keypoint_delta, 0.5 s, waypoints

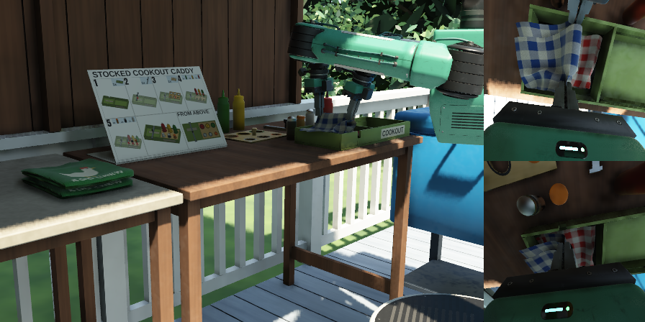R 275 239 1911, 4 100 -3, 72 -1 69, 2. L 367 241 1819, -22 95 21, 72 1 70, 3. Base. Camera 1142, 0 21 98, 100 0 0

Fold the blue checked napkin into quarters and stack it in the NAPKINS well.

R534549533504500503498500497 L534549533497501497503501503 B500500500
